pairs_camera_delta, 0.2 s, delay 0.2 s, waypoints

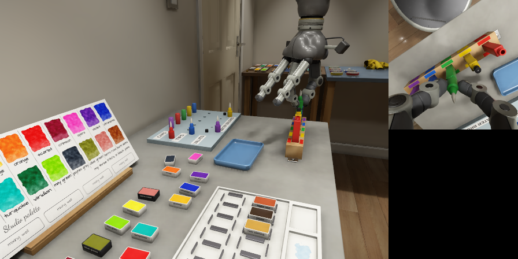R 292 -85 725, -1 95 31, -85 15 -50, 14, tips 0 -21 176, 30 125 157, 0 17 179, -30 125 157. Base. Camera 302, -4 -94 -34

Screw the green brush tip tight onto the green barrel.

position x=+1 y=+0 z=+1 rotation rx=+0.7 ry=+17.6 rz=+6.3 grip=-14 thumb thumb_x=+0 thumb_y=+9 thumb_z=-3 index index_x=+0 index_y=-8 index_z=+6 middle middle_x=+0 middle_y=-11 middle_z=-5 ring ring_x=+0 ring_y=-9 ring_z=+7 | base forward=+0 left=+0 turn_left=+0.0
